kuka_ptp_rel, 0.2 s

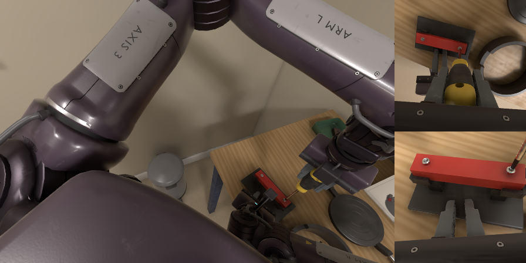R joints 57 24 -116 114 9 -92 -71, 385 -12 884, 73 -7 -68, -10 -100 -1, 13. L joints 118 -1 -108 95 -69 26 -5, 407 -74 1085, 1 0 -100, -19 -98 0, 32. Torso joints 805. Base. Camera 112 43 1507, 48 36 -81, 60 -80 0

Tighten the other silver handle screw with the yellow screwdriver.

R: PTP_REL {A1 0.05, A2 -0.04, A3 -0.13, A4 -0.04, A5 0.02, A6 0.01, A7 0.11}
L: PTP_REL {A1 -0.36, A2 0.47, A3 0.43, A4 0.48, A5 -0.48, A6 -0.66, A7 23.66}
L: GRIP(0.2)
